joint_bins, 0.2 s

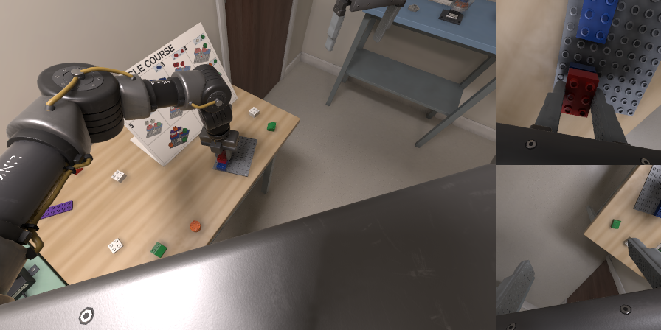R joints 132 43 -123 99 -84 28 139, 508 -379 392, 0 0 -100, 0 100 0, 110. L joints 80 -10 -110 67 -69 -2 -41, 503 -40 51, 0 0 -100, -49 -87 0, 30. Torso joints 868. Camera 113 -18 685, 46 -13 -88, -27 -96 0

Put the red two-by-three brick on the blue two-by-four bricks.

128 128 128 128 128 128 127 255 127 127 127 126 129 128 127 3 128
